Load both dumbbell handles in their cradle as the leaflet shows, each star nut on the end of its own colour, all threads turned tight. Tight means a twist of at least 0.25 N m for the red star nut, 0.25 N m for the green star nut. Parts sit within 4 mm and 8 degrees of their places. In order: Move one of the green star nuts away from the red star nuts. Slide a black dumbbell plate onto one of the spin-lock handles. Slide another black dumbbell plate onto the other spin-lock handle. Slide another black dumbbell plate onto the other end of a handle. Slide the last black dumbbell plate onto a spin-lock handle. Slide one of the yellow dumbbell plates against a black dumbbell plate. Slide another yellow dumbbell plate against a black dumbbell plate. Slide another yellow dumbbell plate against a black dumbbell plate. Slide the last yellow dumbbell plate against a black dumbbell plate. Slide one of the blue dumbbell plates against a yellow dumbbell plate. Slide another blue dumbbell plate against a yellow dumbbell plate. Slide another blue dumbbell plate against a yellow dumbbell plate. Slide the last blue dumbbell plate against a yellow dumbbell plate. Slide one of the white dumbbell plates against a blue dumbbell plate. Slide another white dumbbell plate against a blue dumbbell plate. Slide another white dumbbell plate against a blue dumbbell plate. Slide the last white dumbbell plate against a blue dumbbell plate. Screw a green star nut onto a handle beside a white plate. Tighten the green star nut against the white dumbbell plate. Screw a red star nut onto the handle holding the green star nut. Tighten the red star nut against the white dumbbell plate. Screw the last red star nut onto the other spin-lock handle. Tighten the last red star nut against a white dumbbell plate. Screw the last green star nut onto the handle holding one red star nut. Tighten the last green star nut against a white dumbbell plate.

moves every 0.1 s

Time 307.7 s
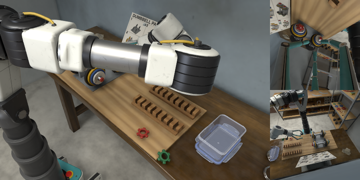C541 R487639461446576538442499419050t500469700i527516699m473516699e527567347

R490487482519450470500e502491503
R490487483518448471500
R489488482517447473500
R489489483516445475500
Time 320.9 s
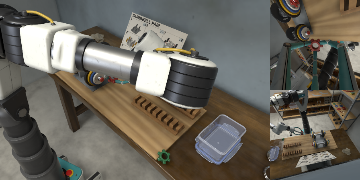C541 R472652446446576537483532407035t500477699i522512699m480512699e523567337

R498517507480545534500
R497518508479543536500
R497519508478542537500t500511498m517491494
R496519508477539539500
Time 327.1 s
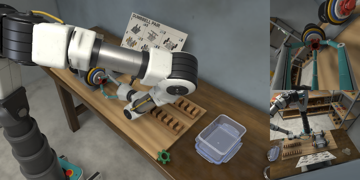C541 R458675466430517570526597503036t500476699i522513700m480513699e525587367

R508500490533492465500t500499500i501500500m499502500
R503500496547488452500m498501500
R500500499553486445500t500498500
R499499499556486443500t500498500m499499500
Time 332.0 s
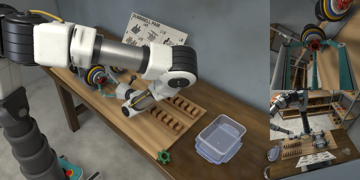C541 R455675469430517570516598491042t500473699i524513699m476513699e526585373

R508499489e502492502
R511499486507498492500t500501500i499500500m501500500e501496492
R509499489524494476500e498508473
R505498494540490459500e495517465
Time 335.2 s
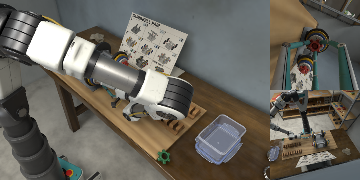C541 R455676469430517570505404528041t500473699i523514700m477514700e521598356

R498499499443514558500m500499500
R498499500443514558500
R498499500443514558500
R498498500443515558500m500498500e506489514
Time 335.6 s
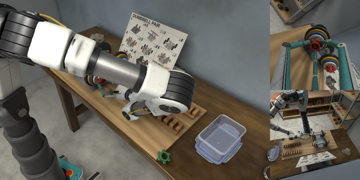C541 R455675469430517569559458569041t500473699i523514700m477515700e522595359

R498499500443515558500t500501500
R498499500443515558500m499497500
R498499500443514558500
R499499499443514558500m499497499
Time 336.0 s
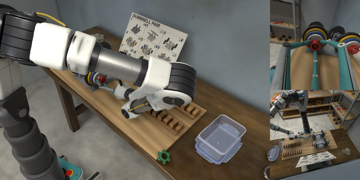C541 R455675469430517570569543558041t500474699i524513700m477514700e524592364

R499499499443514558500t500499500e504489516
R498499499447514555500m499497499
R498499500454512547500
R497499500462510538500e504486521
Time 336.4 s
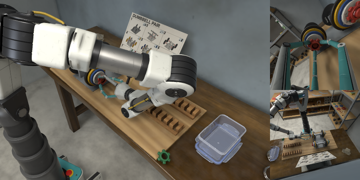C541 R455676469430517570533594510041t500473699i524513700m477513699e525589368

R498498500474506526500e504485522
R499498500485504515500m500498501
hold
R499499499i498501499
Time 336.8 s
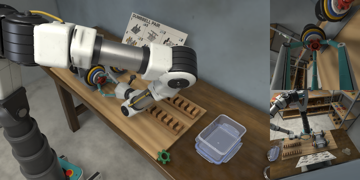C541 R455675469430517570516598491042t500473699i524513700m476513700e526585373

hold
hold
R505499493t500499500i499501500m499499500e501494501
R511499487503499497500t500501500i498501500m501499500e502491498
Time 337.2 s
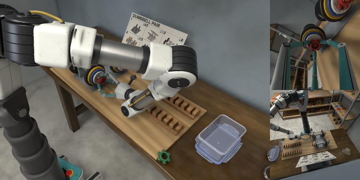C541 R455675469431517570516598491042t500472699i524514699m476513700e526585373

R511499487517495482500t500501500m501499499e499503481
R507498491534491465500i499500500m501501499e496514468
R502499495547488452500i501499500e495517467
R501499497554487445500
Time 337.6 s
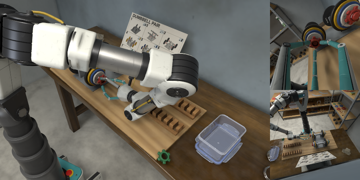C541 R458675466430517569547584527040t500473699i523514699m477513699e525587366

R500499500556486443500
R500499500557486442500
R499499500557486442500
R499499499557486442500
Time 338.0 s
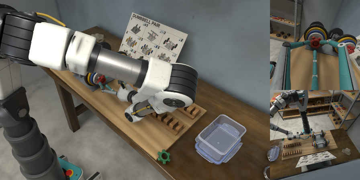C541 R458675466430517570572513568040t500473699i523513699m477513699e524591361

R499499500557486442500
R499499500557486441500e496507491
R499499500557486441500
R499499500557486441500
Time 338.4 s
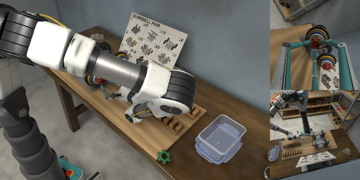C541 R458675466430517570543431559040t500473699i523513699m477513699e523594357

R499499499557486442500
R499499499557485442500
R499498499557486442500
R499499500557486441500e496507491
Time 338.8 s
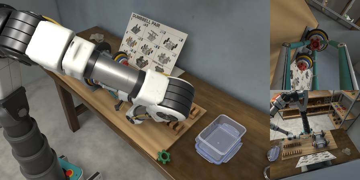C541 R458675466430517569482402505040t500473699i523513699m477513699e521597354

R498499500557486441500
R499499500556486442500
R499499499551487447500
R498499500544489455500
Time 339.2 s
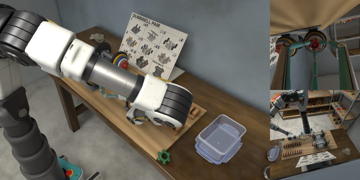C541 R458676466430517569436443449040t500473699i523513699m477513699e519599351

R492498506530492469500
R486499512514497486500
R486499512490503510500
R490499508469508532500e503499512
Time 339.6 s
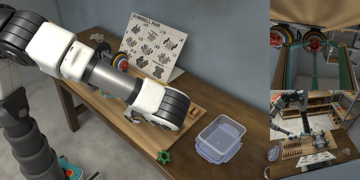C541 R455676469430517569431457441041t500473700i523513699m476513699e518602351

R495499504454512547500e507491513
R497499501447513555500e508488514
R498499500444514557500
R498499500443514558500
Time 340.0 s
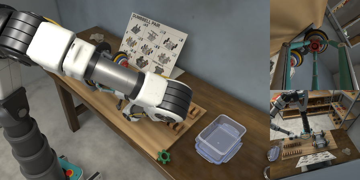C541 R455675470430517570467406490041t500473700i523513699m477513699e520600355

R498499500443514558500
R498499499443514558500
R498499500443514558500m500500501
R498499500443514558500e506488513
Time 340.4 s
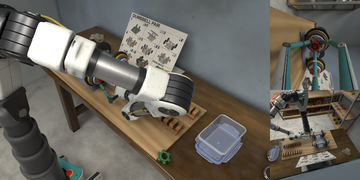C541 R454676470430517570529418549041t500473700i523513699m476514700e522597358

R498498500443514558500
R498498500443514558500m500498500
R498499500443515558500
R498499500443515558500e505488515
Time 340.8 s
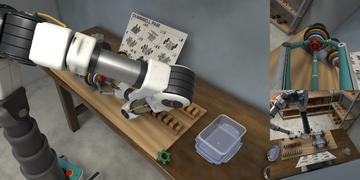C541 R454675470430517570570492571041t500473700i523513699m477515700e523593363

R498499500443515558500
R498499500443514558500m500497499e503492511
R498499500443514558500
R498499499444514557500m500497499
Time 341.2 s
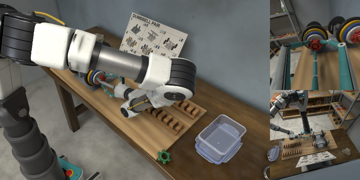C541 R454675470430517570558571540041t500473700i524513699m477514699e524591366

R499499499451512550500
R498499500459510542500m499497500e503490515
R498499500469508531500i498501500e503488521
R498498500481505519500
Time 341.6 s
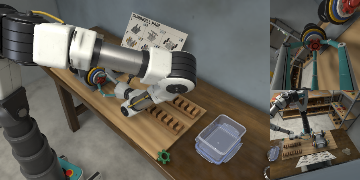C541 R454675470430517569521598497041t500473700i524513699m477513699e525588371

Rm499498500
hold
R499499499
Ri498501500m500499500
hold
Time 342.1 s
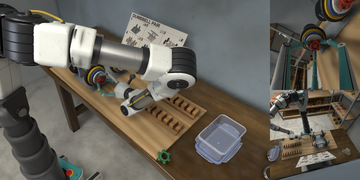C541 R454675470430518569516598491041t500473700i524514700m476513699e525586373

R502499496t500498500i499501500m498500500e501496503
R508499490e502491502
R511499487507498492500t500501500i498501500m500499500e502494492
R509499489524494476500t500501500m501500500e498508475
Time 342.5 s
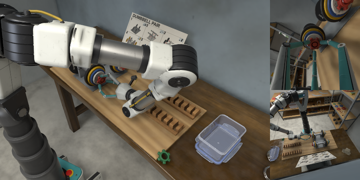C541 R456676468430518569520598495042t500473700i523515700m475512699e526584373

R504498493540490460500t500501500i500499500m502501500e495517467
R502499496550488449500
R501499498555487444500i501499500
R500499500556486442500
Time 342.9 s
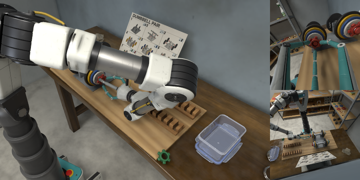C541 R457675467430517570561564545041t500473700i523513700m477514699e525589364

R499499500557486442500
R499499500557486442500
R499499500557486442500
R499499500557486441500e497507491
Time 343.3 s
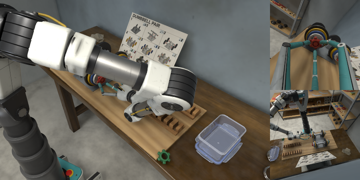C541 R457675467430517570568482572041t500473700i523513700m477514699e523593359

R499499499557486441500
R499499500557486441500
R499499499557485441500
R499499499557485442500
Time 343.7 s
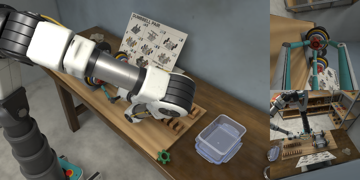C541 R457675467430517570522413544041t500473700i523513700m477514699e522595356

R499499499557486442500
R498499500557486442500
R499499500557486442500e495508491
R499499500557486441500
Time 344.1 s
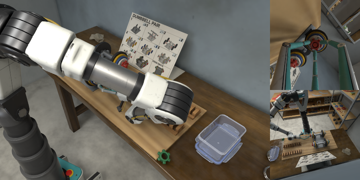C541 R457675467430517569461410483041t500473700i523513700m477514699e520598353

R499499500554487444500
R498499499549488449500
R495499502539490460500
R489498509525494475500
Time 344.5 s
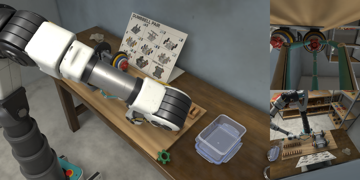C541 R457676467430517569431460440041t500473700i523513700m477514699e518601350

R486498513505499495500
R488498511481505520500
R493499506461510539500e506494513
R496499502450513551500e508489514
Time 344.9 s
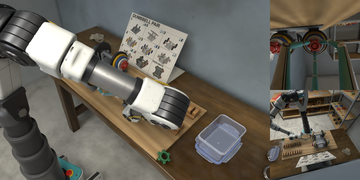C541 R454675470430517570438437454041t500473700i523513700m477513699e518603352

R497499500445514556500
R498499500444514557500
R498499500443514558500t500501500
R498499500443514558500
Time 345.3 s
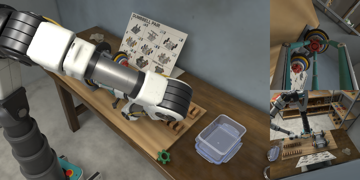C541 R454675470430517570489401513041t500473700i523513700m477514699e520599356

R498499500443514558500
R498499500443514558500e506488514
R498499500443514558500
R498499500443515558500
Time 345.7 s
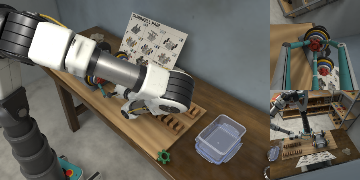C541 R454675471430517569548439563041t500473700i523513700m477515700e522596360

R498499500443515558500
R498499499443515558500m500498500
R498499500443514558500e505489515
R498499500443514558500
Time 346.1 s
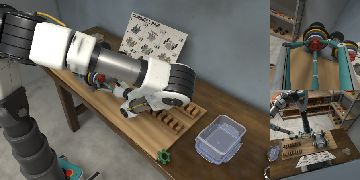C541 R453675471430517570572523566041t500473700i524513700m477515700e523593364

R498499500443514558500m499497500
R498499499443515558500e504488517
R499499499445514556500m499497500
R498499500450513551500
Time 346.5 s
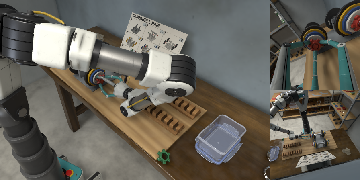C541 R453675471430517570542588520041t500473700i524513700m477514700e525589369

R498499500461510540500i498501500e503489518
R498499500475506525500i498501499m499497499
hold
Ri498501499
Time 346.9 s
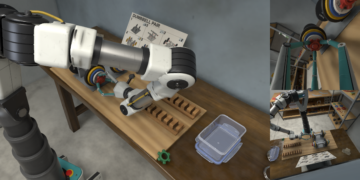C541 R453676471430517569516598492041t500473700i524513699m476512699e525587374

Ri498501500m500499500
R499498499
hold
R502498496t500498500i499502500m499501501
R508499490e502492499
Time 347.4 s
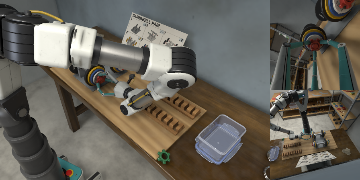C541 R454675470430518569516598491043t500472700i524514699m475513700e525586374

R511499486508499492500t500501500i498501500m501500500e501496490
R509499489524494476500t500501500e499504478
R504499493540490459500t500501500i500499500e496514473
R501499497550487448500i501499500e494518471
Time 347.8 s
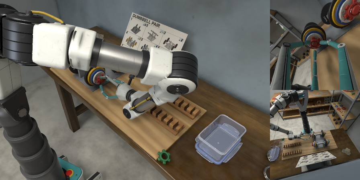C541 R456675467430517569540590518041t500473700i522514699m476513700e525587369

R500499499555486444500i501499500
R500499500556486442500
R500499500557486442500
R500499500557486442500
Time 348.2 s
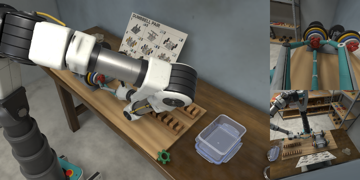C541 R457675467430518570572526565041t500473700i523514699m476513700e524591362

R499499499557486442500
R499499499557485442500
R499499499557485442500e496508491
R499499500557485442500
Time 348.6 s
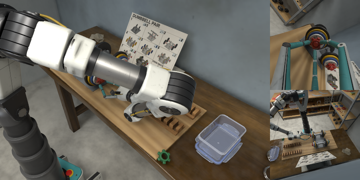C541 R457676467430517569550442564041t500473700i523514699m476513700e522595357

R499499500557486442500
R498499500557486442500
R498499499557486442500
R499499499557486441500e496507491
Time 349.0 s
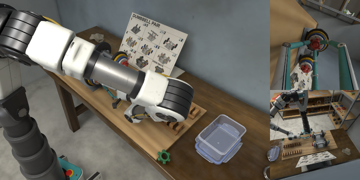C541 R457675467430517569491402515041t500473700i523514699m476513700e521598354

R499499500557486441500
R499499500557486441500
R499498500555486444500
R499499499550487449500
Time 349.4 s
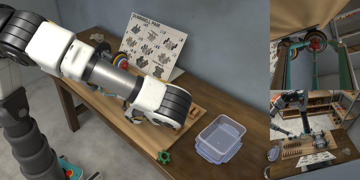C541 R457675467430517569439434455041t500473700i523514699m476513700e519600351

R496498503539490460500
R489499509525494475500
R485499513505499495500
R488499511481505520500
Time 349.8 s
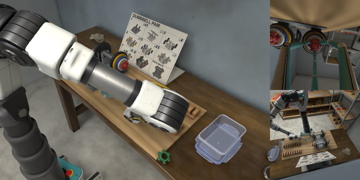C541 R454676470430517569430464439041t500473700i523514699m476512699e517604351

R492499506461510539500
R496498502450513551500m500501500e508488513
R497499500445514556500
R498499500444514558500
